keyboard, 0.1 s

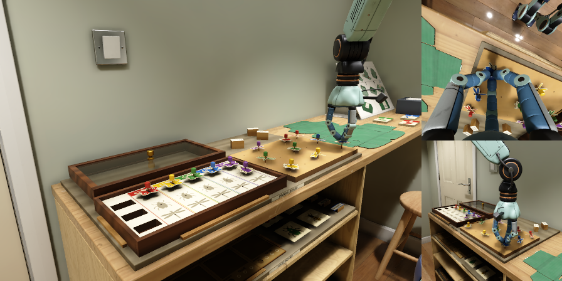R 388 225 833, 0 100 -1, -84 0 -55, 5, tips 0 -12 146, 9 5 145, -8 5 146. Base. Camera 291, -1 27 96, 100 3 0

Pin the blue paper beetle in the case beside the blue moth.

> a2 r11 s1 x5
